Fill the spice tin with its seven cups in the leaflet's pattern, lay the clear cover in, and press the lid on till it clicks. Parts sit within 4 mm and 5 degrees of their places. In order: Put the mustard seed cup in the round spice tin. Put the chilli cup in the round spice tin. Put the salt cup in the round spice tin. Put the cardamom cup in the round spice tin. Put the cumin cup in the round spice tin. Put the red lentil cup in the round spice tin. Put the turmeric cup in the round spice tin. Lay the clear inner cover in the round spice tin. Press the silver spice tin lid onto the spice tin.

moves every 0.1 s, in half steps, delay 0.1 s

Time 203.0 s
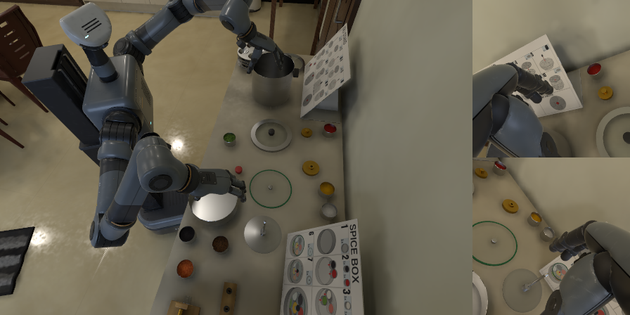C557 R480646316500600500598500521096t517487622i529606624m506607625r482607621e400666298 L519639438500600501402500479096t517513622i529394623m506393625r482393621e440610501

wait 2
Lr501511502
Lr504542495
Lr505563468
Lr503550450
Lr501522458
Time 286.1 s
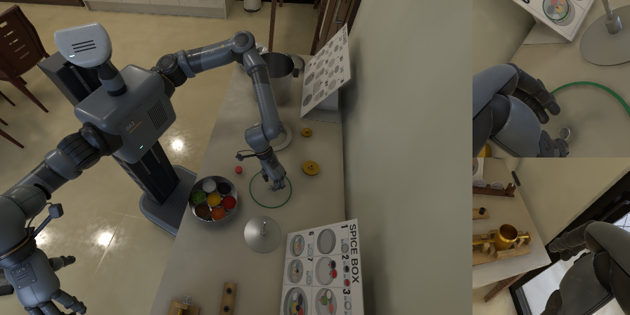C557 R397646261500600500545500410096t517487622i529606623m506607625r482607621e319656302 L524713356500600500433500574030t516477624i526430625m506430625r487460566e500628456

L496530503
L498530500t501498500i500502500m500501500
L500524500t501493499i500504499m500503499
L500514500t500497500i500503500m500502500
L500506500t500493499i500504499m500503499r500500499
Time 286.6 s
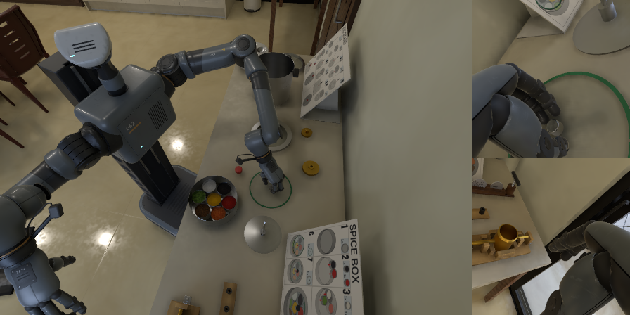C557 R397646261500600500545500410096t517487622i529606623m506607625r482607621e319656302 L523720356500600500433500575024t517473623i525432625m506432624r487460566e501631454

Lt500501500i500501500m500501500r500500501
Li500499500r500500501
R502500500 Lt500497500i500504500m500504500
L500504502t500497500
Lm500505500
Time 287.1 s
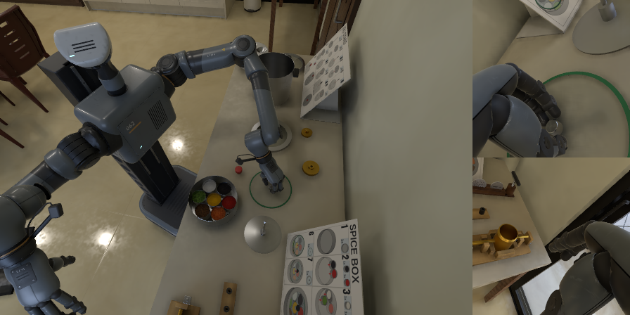C557 R397646261500600500545500410096t517487622i529606623m506607625r482607621e319656302 L523720356500600500433500575019t517472623i525436624m506436624r487460567e501631454

Lt500496500m500499500
Li500499500m500499500
Lt500496500
Lt500495500
Lt500495500
Lt500495500
Lt500494500
Lt500494500
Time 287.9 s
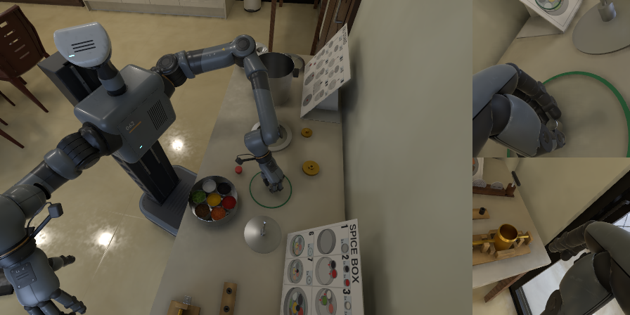C557 R397646261500600500545500410096t517487622i529606623m506607625r482607621e319656302 L523720356500600500433500575014t516466624i525436625m506435625r487460567e501631454

hold
Lt502484494i499507498m500508497r500500498
L502506500t504470485i499515495m500515493r500500497
Lt507461477i498521492m500521490r500500497
R500500500 Lr500500497
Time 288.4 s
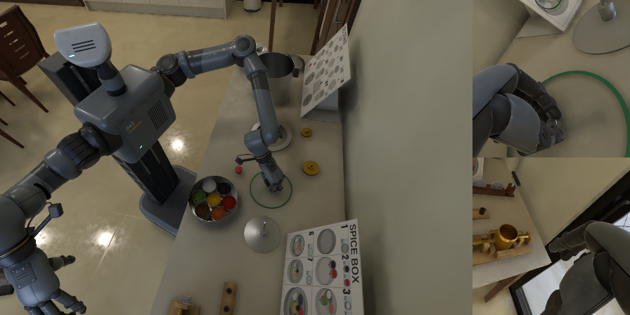C557 R397646261500600500545500410096t517487622i529606623m506607625r482607621e319656302 L523720356500600500433500575007t516461623i525438624m506436624r487459565e501631454

R500500500 Lr500500497
Lr500500497
R502500500 Lr500500497
hold
Lt506463479r500499497
L500502502
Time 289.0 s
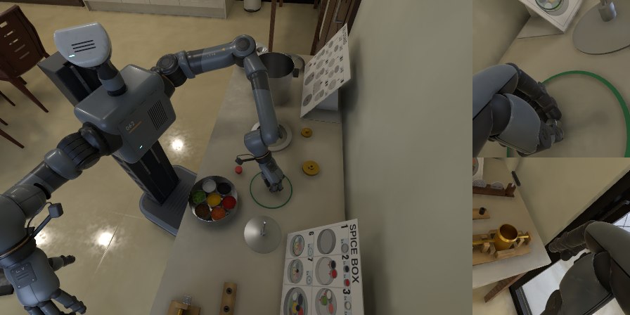C557 R397646261500600500545500410096t517487622i529606623m506607625r482607621e319656302 L523720356501600499433501574007t516460623i525438624m506436624r487459560e501631454

L500498502
L500490500m500521490r500499498
L500480500
L500460500
L498436500
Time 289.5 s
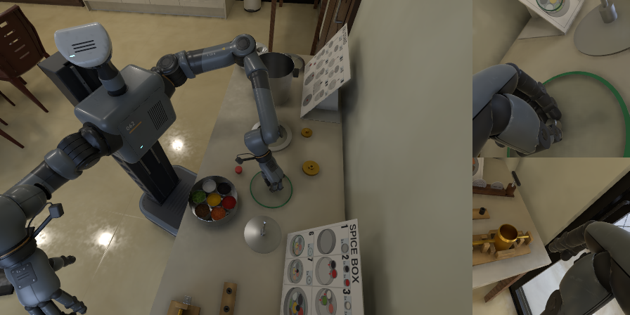C557 R398646261500600500545500410096t517487622i529606623m506607625r482607621e319656302 L523718356500600500433500574006t515460623i525438624m506436625r486458556e500630455

L494424499
L485430496
L468444491
L447464484
L424480479
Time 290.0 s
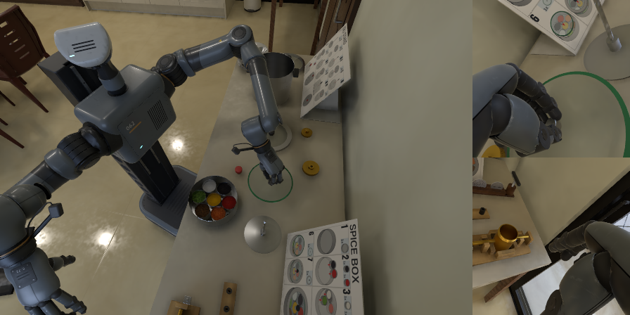C557 R398646261500600500545500410096t517487622i529606623m506607625r482607621e319656302 L520701355500600500433501574006t515460623i525438624m506436625r486458556e498623459

L405490472e498478464
L396496470e499478452
L392500470t509464479m500522489e497482444
L392500472
L394500472
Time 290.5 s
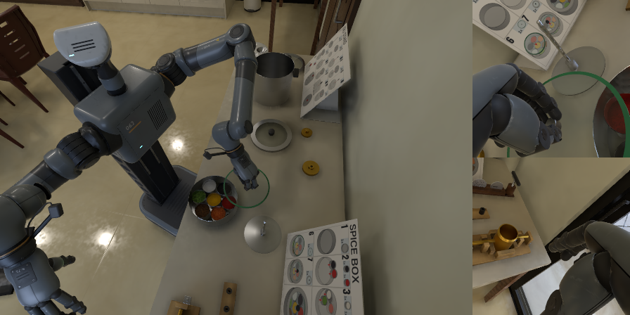C557 R397646261500600500544500410096t517487622i529606623m506607625r482607621e319655302 L495698348501600500433501574006t515460623i525438624m506436625r486458556e498618449

L403504473502500502500
L413508475
L430510480
L447512486
L469510493
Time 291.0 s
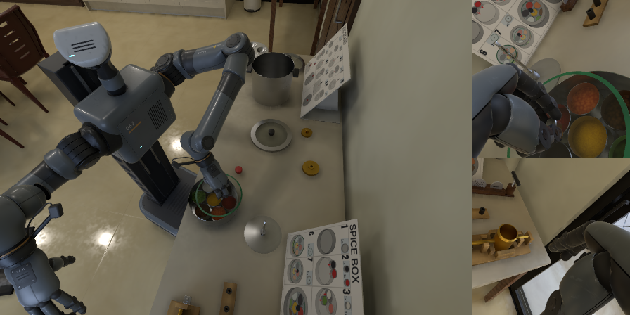C557 R397646261500600500544500410096t517487622i529606623m506607625r482607621e319655302 L469700341500600501433500574006t516460623i525438624m506436625r486458556e495617429

L488504498
hold
hold
L497502505495500497500
L495508505493500493500
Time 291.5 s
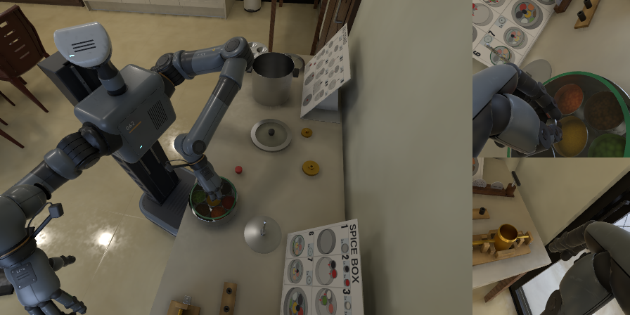C557 R398646261500600500545500410096t517487622i529606623m506607625r482607621e319655302 L466701340500600500433500574006t516460623i525438624m506436625r486458556e495617428

L495520505
L496530503498500498500
R500500500 L498530500
L500524500t507472486i499515494m500517492
L500514500t502490497i500505499m500506498
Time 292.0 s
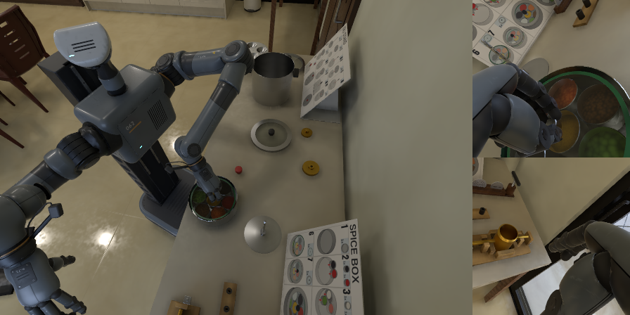C557 R397646261500600500545500410096t517487622i529606623m506607625r482607621e319655302 L465707341503600497433504574006t516460623i525438624m506436625r486458556e495619426

L500506502t500501500i500499500m500499500
Li500499500
Lt500501500i500499500m500498500
Lt500502500i500498500m500498500
Lt500508500i501495500m500495500r500501502
Lt500513500i501493500m500494500r500501505
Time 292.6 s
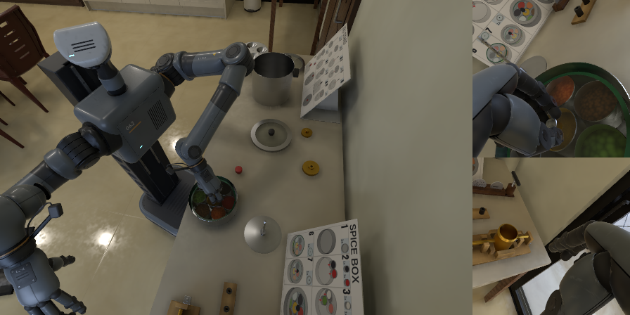C557 R397646261500600500545500410096t517487622i529606623m506607625r482607621e319655302 L465708341503600497433505574012t516462623i525435625m506433625r486458556e495620425

Lt501514500i500495500m500497500r500501505
Lt501512500i500499500m500501500r500501506
Lt501509500i500503500m500504500r500501505
Li500504500m500504500r500501504
Lt500503501
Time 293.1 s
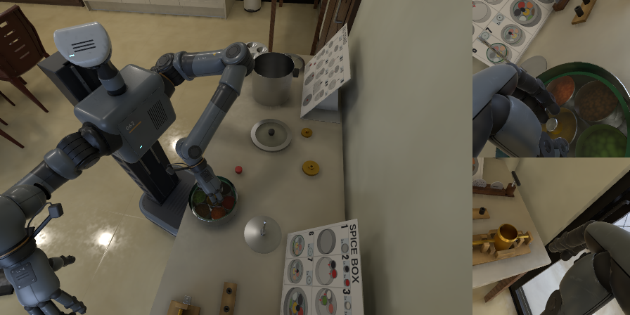C557 R397646261500600500545500410096t517487622i529606623m506607625r482607621e319656302 L465708341503600497433504574030t517477623i526430625m506430625r487460564e495620425

Lt500501501r500500501
Lt500500501r500500501
L500498500t500506501i501494500m500495500
L502482502t500510500i501491500m500491499
L505464505m500492500
L517458516500498500500t499501500m500496500
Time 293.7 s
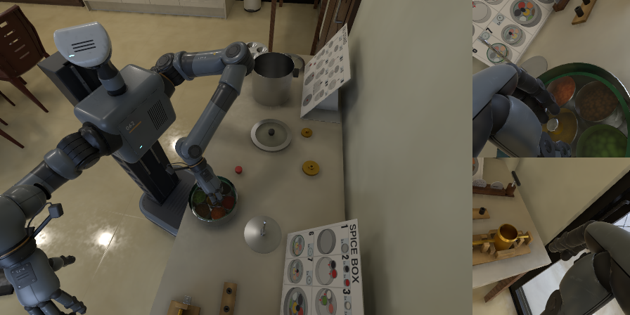C557 R397646261500600500545500410096t517487622i529606623m506607625r482607621e319656302 L465707341503600497433504574038t517483624i526428625m506428625r487460567e495620426

L531462528500496500500t500497500
L551474543500494500500
L565488557500492502500t500498500
L573496566500490502500e502492593
L575500569502490502500e496494594
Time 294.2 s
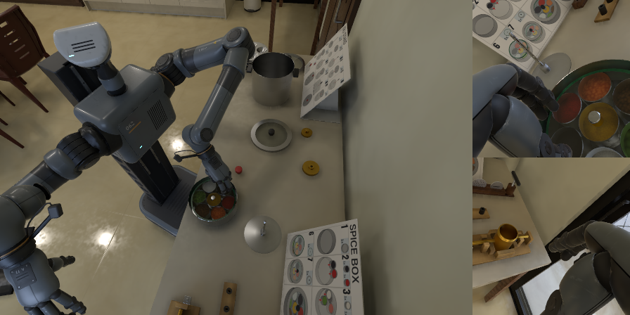C557 R397646261500600500545500410096t517487622i529606623m506607625r482607621e319656302 L476699350503600497430504571042t517483624i526424625m506424625r487460567e497615442

L574500572502490500500e490500595
R500500500 L572500574502490500500e484502596
L570500576500490502500
L568502576500490502500
L567502581502490500500
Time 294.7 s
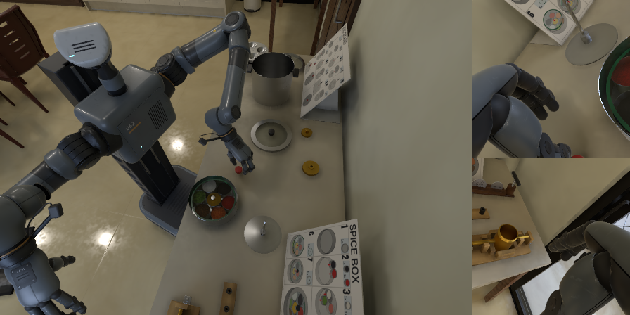C557 R397646261500600500545500410096t517487622i529606623m506607625r482607621e319656302 L496699370502600498424503565042t517483624i526424625m506424625r487460567e493615468

L563500581502490500500
L560500584502490502500
L556500586502490502500
L554500589500490500500
L552502589500490500500
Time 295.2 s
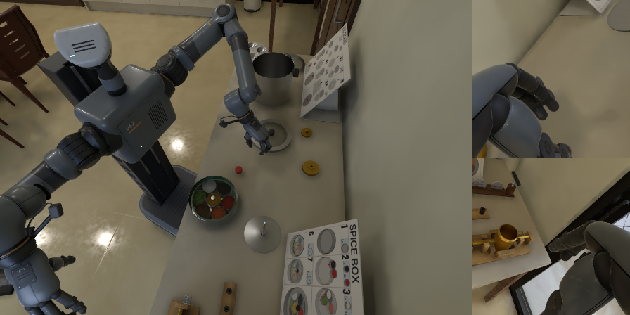C557 R397646261500600500545500410096t517487622i529606623m506607625r482607621e319656302 L512699392501600499418501557042t517483624i526424625m506424625r487460567e482619491

L551500591500490502500
L546502590502490502500
L541504583502492500500
L536510573500492500500
L527524555
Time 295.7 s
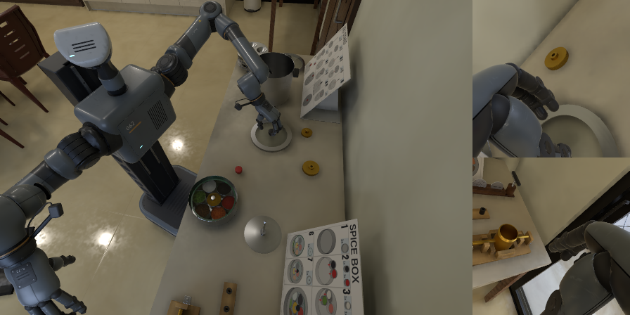C557 R397646261500600500545500410096t517487622i529606623m506607625r482607621e319656302 L525700417501600500413501550042t517483624i526424625m506424625r487460567e467623505

L518538536502496500500
L509544517
L503540504
L500522500500500500500
L500506500
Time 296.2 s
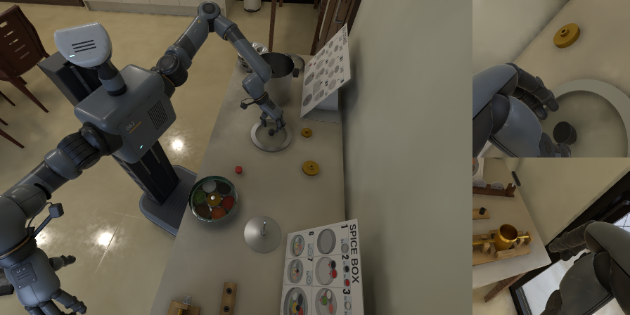C557 R398646261500600500545500410096t517487622i529606623m506607625r482607621e319656302 L529709425500600500412500547042t517483624i526424625m506424625r487460567e465624507

hold
hold
L500512502
L501524504
L502530502
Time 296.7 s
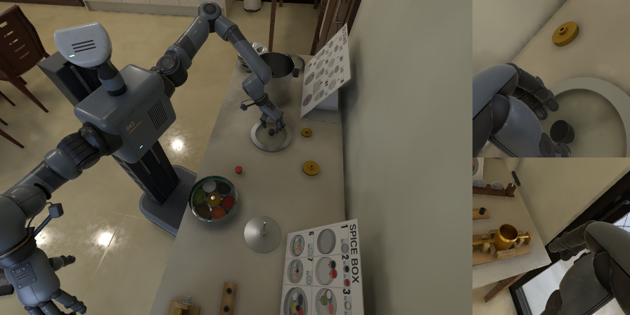C557 R397646261500600500545500410096t517487622i529606623m506607625r482607621e319656302 L529711425501600500412500547042t517483624i526424625m506424625r487460567e466624506

L502528502t500497500i500503500m500503500
L500524500t500495500i500502500
L500516500t501485497i499507499m500507498r500499498
Lt500497500i500502500m500502500r500499500
Lt500503500i500499500m500499500r500500501
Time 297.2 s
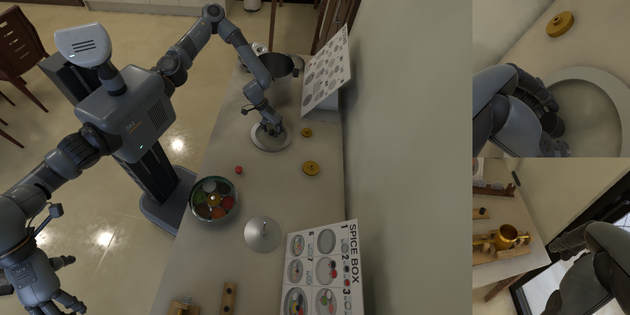C557 R397646261500600500545500410096t517487622i529606623m506607625r482607621e319656302 L530717426500600500412500547032t517476623i526427624m506428624r487460566e469625504

Lt499503501i500501500m500501501
Lt500498500i500504500m500504500
Lt500497500
Lt500496500i500504500m500502500
Li500498500m500499500
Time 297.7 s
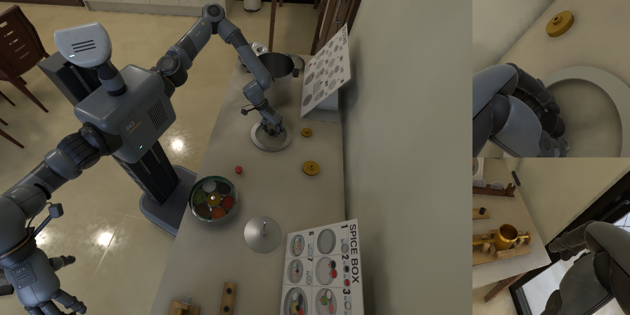C557 R397646261500600500545500410096t517487622i529606623m506607625r482607621e319656302 L530717426500600500412500547027t517474623i526431625m506431624r487460567e469625504

Lt500497500i500498500
Lt500496500
L500502500
Lt499500500m500501500
Lt501485496i499508499m500508498r500500498
R500500500 L502502498t503470489i499516496m500515495r500500497
Lt505461481i498520493m500519491r500500497
Lm500518492r500500497
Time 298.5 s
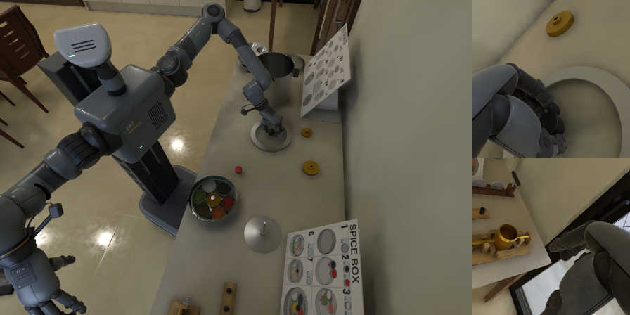C557 R397646261500600500545500410096t517487622i529606623m506607625r482607621e319656302 L530717426500600500412500547022t516470623i525432624m506432624r487460565e469625504

Lt506462481i498520493m500520491r500500497
Lr500500497
Lr500500497
hold
L500500500r500499497
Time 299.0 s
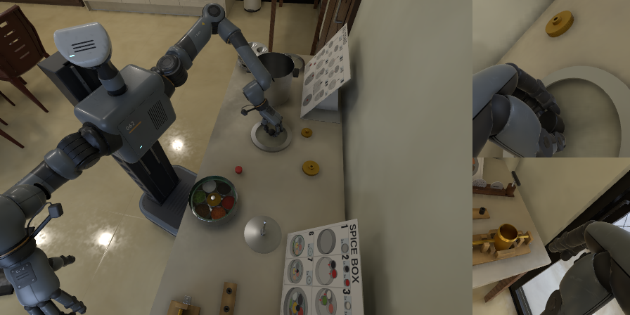C557 R397646261500600500545500410096t517487622i529606623m506607625r482607621e319656302 L530717426500600500412500547020t516469623i525432624m506432624r487460561e469625504

L500496500
R502500500 L500492502
L500482502r500499499
L498470500
L498448498
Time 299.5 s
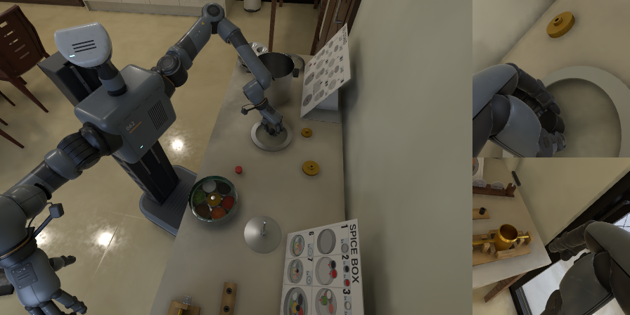C557 R398646261500600500545500410096t517487622i529606623m506607625r482607621e319655302 L530716426500600500412500547020t516469623i525432624m506432624r487458557e468624505

L498428498
L495426493
L487438484
L474458466
L461476447
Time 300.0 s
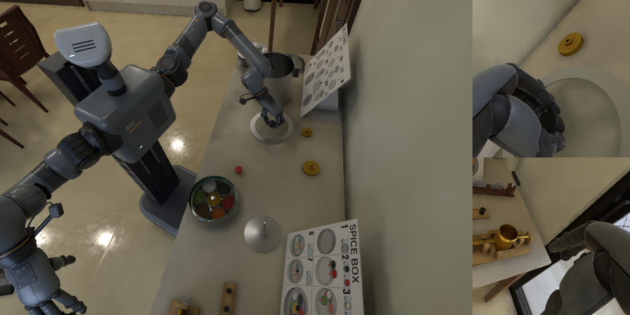C557 R398646261500600500545500410096t517487622i529606623m506607625r482607621e319655302 L528700424501600500412500547020t516469623i525432624m506432624r487458557e462623508

L447488429
L438494416e551486462
L434498413
L434496413
L432498411500500502500
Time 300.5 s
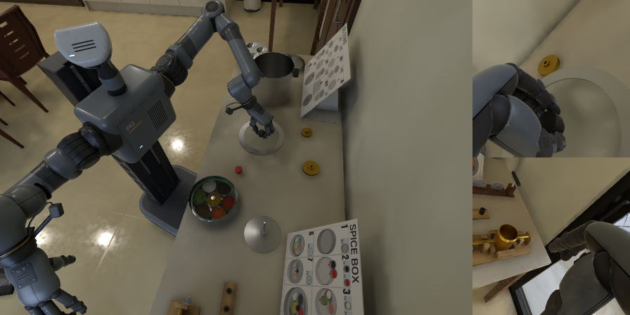C557 R398646261500600500544500410096t517487622i529606623m506607625r482607621e319655302 L514696405501600500412501547020t516469623i525432624m506432624r487458557e473620500

L434496411e565474409
L434496411e561474395
L434496413t507463481i498521493r500499499e552476391
L434498413
L434498413
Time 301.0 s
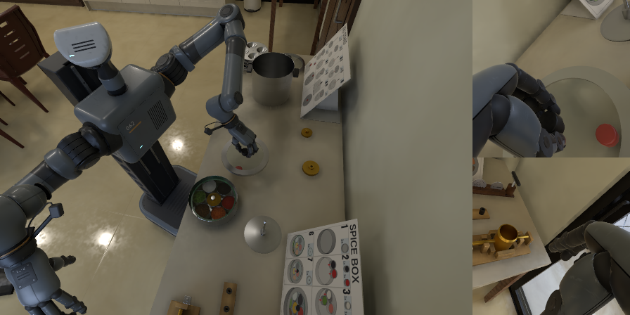C557 R398646261500600500545500410096t517487622i529606623m506607625r482607621e319655302 L496695381500600500412500547020t516469623i525432624m506432624r486458557e490614475

L434498413
L434498413
L434498411
L436500413e490498382
L442504424
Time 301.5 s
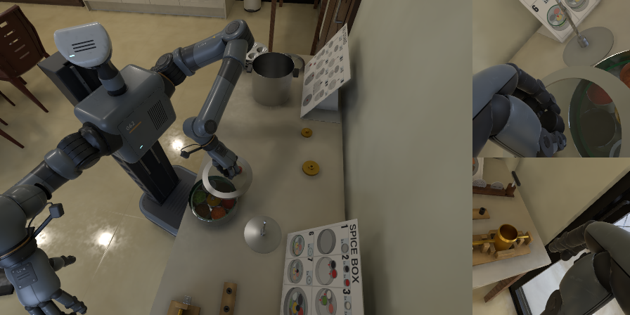C557 R398646261500600500545500410096t517487622i529606623m506607625r482607621e319655302 L478695357500600500412500547020t517469623i525432624m506432624r486457556e495612442

L449508435
L462510451
L475510467
L487506484
hold
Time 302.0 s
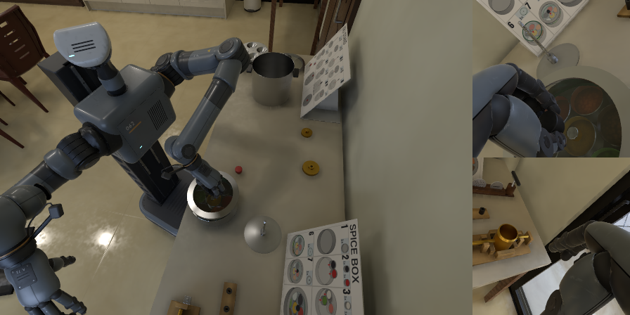C557 R397646261500600500544500410096t517487622i529606623m506607625r482607621e319655302 L466698341500600500412500547020t517469623i525432624m506432624r486457556e491614420

hold
hold
hold
L502508502
L502516502498500502500
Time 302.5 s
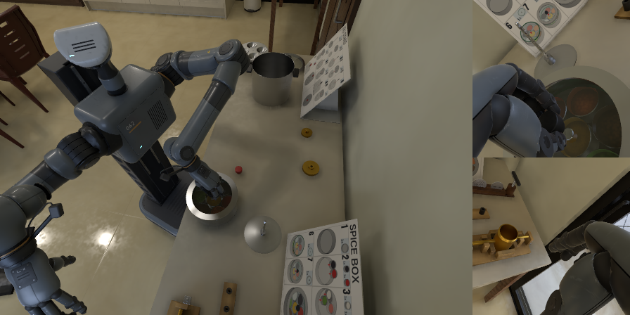C557 R398646261500600500545500410096t517487622i529606623m506607625r482607621e319655302 L466698340500600500412500547020t517469623i525432624m506432624r486457556e491614420

L500518502
L500518502
L500518502
L500518500
L500516500
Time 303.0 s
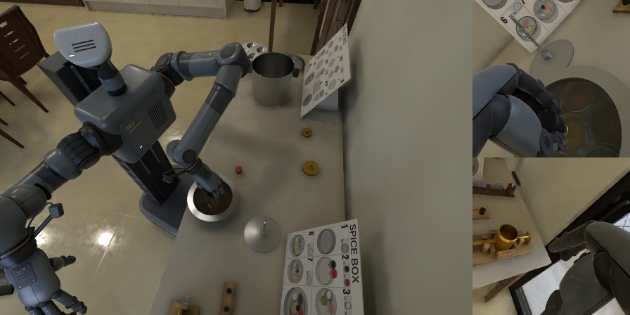C557 R398646261500600500545500410096t517487622i529606623m506607625r482607621e319655302 L466703341499600499412500547020t517469623i525432624m506432624r486457556e492617419

L500522502
L500530502
R502502498 L500534500
hold
hold
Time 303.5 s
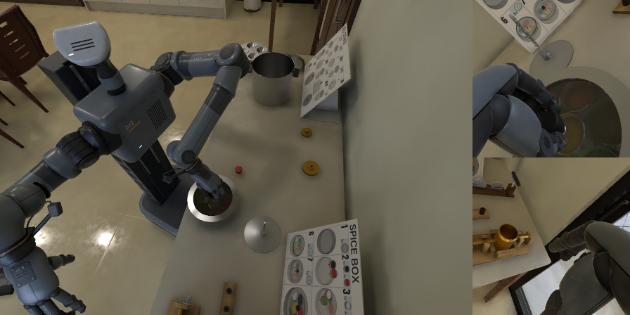C557 R397646262500600500545500410096t517487622i529606623m506607625r482607621e319656302 L466704340500600498412501547020t517469622i525432624m506433624r486457556e492618419

R505502493
hold
hold
L500522500
L500510500
L500502500
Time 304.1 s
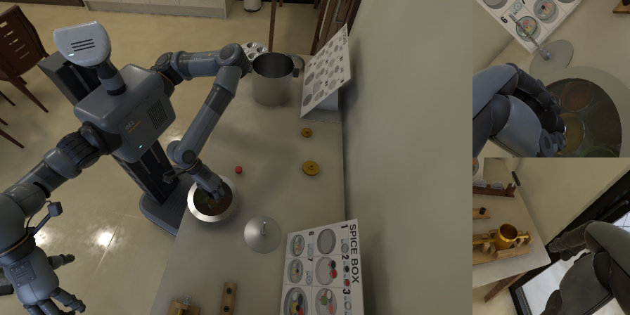C557 R397646261500600500545500410096t517487622i529606623m506607625r482607621e319656302 L466704340499600498412500547020t517469622i525432624m506433624r486457556e492618419

L500496500
L500494502
hold
R500500502
hold
Lt503471488i499516495m500515494
R500500500 L500498502t501490497i500505499m500505498
Lt500501500i500499500m500499500
Lt500501500i500499500m500499500
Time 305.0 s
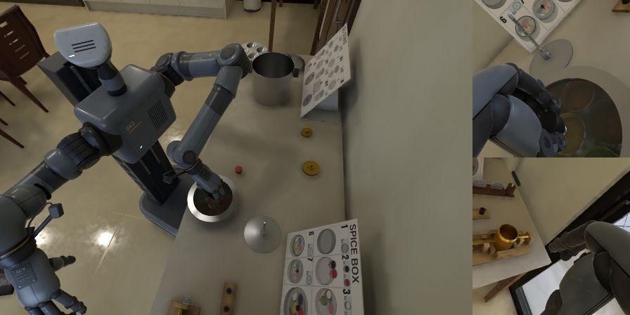C557 R398646261500600500544500410096t517487622i529606623m506607625r482607621e319655302 L466703340499600499412500547021t517470623i525432624m506433624r486457556e492617419

L500500500t500501500i500498500m500499500
Lt500501500i500498500m500498500
Lt500506500i501495500m500494500r500501502
Lt500509500m500494500r500501505
Lt500507500i500498500m500497500r500501505
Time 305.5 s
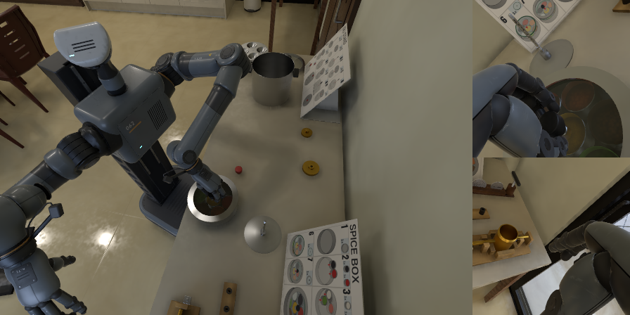C557 R398646261500600500545500410096t517487622i529606623m506607625r482607621e319655302 L466703340499600499412500547032t517475623i526426625m506427624r487458557e492617419

R498500500 Lt500503500i500501500m500501500r500501505
L498498500t500503500i500499500m500499500r500501505
L498486500r500501504
L500468502r500501503
L501448508
